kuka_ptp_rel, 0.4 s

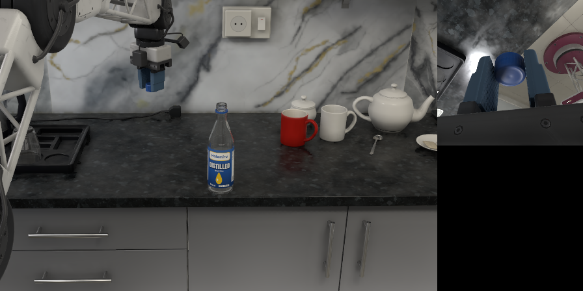R joints 13 28 12 65 0 74 -151, 1026 -227 255, 0 0 -100, -66 -75 0, 30. Camera -432 -342 723, 92 -4 -40, -3 -100 1

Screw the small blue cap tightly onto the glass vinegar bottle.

PTP_REL {A1 5.43, A2 -2.16, A3 -0.08, A4 1.22, A5 -0.37, A6 0.82, A7 -0.99}
GRIP(0.0)
